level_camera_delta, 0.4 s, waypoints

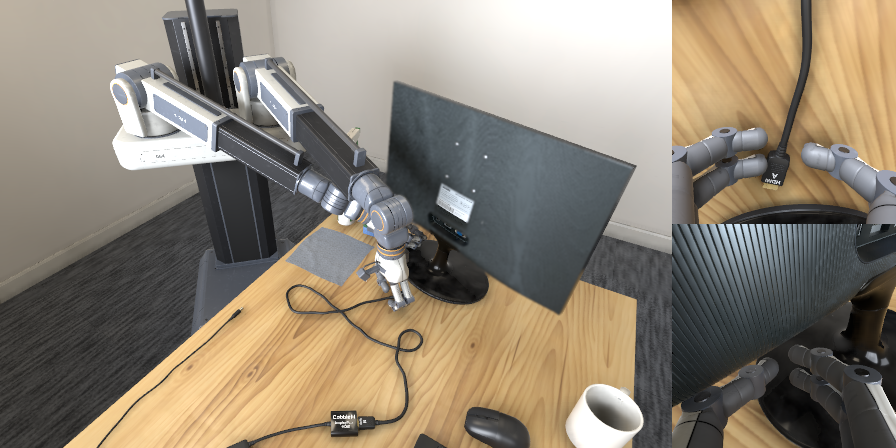R 212 635 805, 89 45 -7, -8 1 -100, 9, tips 0 -14 145, 12 12 147, -12 12 147. L 121 676 627, 7 100 3, -42 0 91, 26, tips 0 22 130, 12 -21 131, -12 -20 130. Camera 680, -1 59 81, 100 1 0

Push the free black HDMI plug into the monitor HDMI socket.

R500499500500500501501t500499500i500501499m500501499 L500502500500499500501t500500501i500500500m500500500
